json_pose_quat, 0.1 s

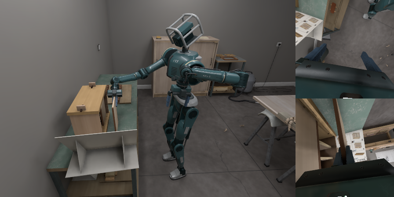R 614 116 189, 9 76 -64, -99 13 1, 10. L 248 429 331, 15 0 -99, -99 0 -15, 110. Base. Camera 613 1202 840, -20 -85 -49, -97 23 0
{"right": {"position": [0.614, 0.116, 0.189], "rotation": [0.317, -0.596, 0.681, 0.284], "gripper": 0.010}, "left": {"position": [0.248, 0.429, 0.331], "rotation": [0.053, -0.703, 0.707, -0.055], "gripper": 0.110}, "base": [0.000, 0.000, 0.000]}

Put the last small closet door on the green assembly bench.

{"right": {"position": [0.613, 0.116, 0.190], "rotation": [0.319, -0.594, 0.680, 0.287], "gripper": 0.009}}
